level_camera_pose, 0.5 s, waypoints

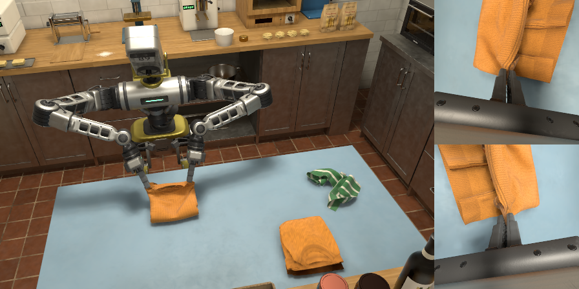R -300 1020 1050, 37 85 -38, 16 -46 -87, 4. L -134 1020 1079, -20 85 -48, -16 46 87, 4. Base. Camera 1932, -2 62 79, 100 2 0
R425755513537585462516454413004 L466755520480585452484546587004 B500500500

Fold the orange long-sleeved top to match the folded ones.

R424764518540574446514437424003 L465764525482574435486563576004
